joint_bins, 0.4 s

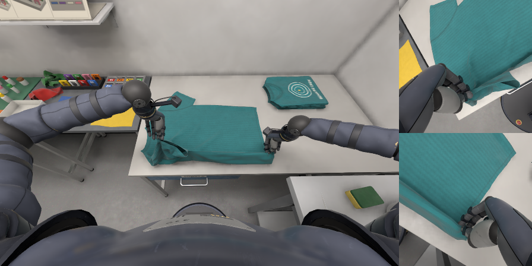R joints 69 67 -105 105 64 -53 44, 407 -333 895, -47 -4 -88, 88 7 -47, 0, tips 15 51 119, 23 57 126, 4 58 126, -12 50 122, -28 52 109. L joints 65 47 -76 119 67 -92 70, 408 152 1035, -50 0 -86, -86 0 50, 0, tips 13 -53 119, 21 -49 123, 2 -55 125, -12 -50 122, -27 -51 110. Torso joints 836. Base. Head 0 58. Camera 119 0 1533, 53 0 -85, 0 -100 0

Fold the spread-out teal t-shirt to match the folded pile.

126 113 130 104 141 130 115 0 128 128 128 128 128 128 128 128 128 128 128 128 128 128 128 128 118 122 95 124 142 109 0 128 128 128 128 128 128 128 128 128 128 128 128 128 128 128 128 128 128 128 128 128
